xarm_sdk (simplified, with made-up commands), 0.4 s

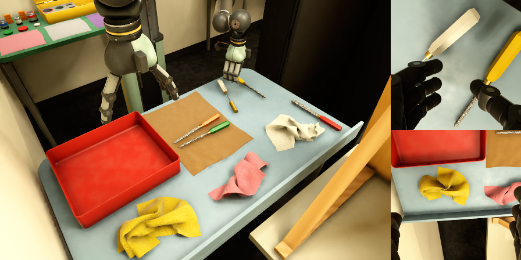R 548 -307 363, 0 0 -100, 0 100 0, 126, tips 0 -75 145, 23 74 147, 0 74 147, -23 74 147. L 295 230 76, 1 0 -100, -39 92 0, 33, tips 0 26 145, 23 -24 147, 0 -24 147, -23 -25 147. Base. Camera 974 -470 714, -58 41 -70, 60 80 -2
right.set_servo_cartesian([548.2, -306.8, 362.9, 179.9, -0.1, -180.0])
right.set_gripper_position(850)
right.move_thumb(0.0, -75.3, 145.1)
right.move_index(23.0, 73.6, 146.7)
right.move_middle(0.0, 73.6, 146.7)
right.move_ring(-23.0, 73.6, 146.7)
left.set_servo_cartesian([294.9, 229.8, 76.2, -179.8, 0.4, -157.3])
left.set_gripper_position(221)
left.move_thumb(0.0, 26.0, 145.5)
left.move_index(23.0, -24.1, 147.1)
left.move_middle(0.0, -24.5, 146.7)
left.move_ring(-23.0, -24.6, 147.1)
base.move(0.0, 0.0, 0.0)

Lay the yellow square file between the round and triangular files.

right.set_servo_cartesian([548.2, -306.8, 363.1, 180.0, -0.1, -180.0])
left.set_servo_cartesian([277.8, 270.4, 65.3, -180.0, 0.4, -170.5])
left.set_gripper_position(223)
left.move_thumb(0.0, 26.3, 145.4)
left.move_index(23.0, -23.4, 147.0)
left.move_middle(0.0, -24.6, 146.6)
left.move_ring(-23.0, -24.7, 147.0)
base.move(0.1, -0.1, 0.0)
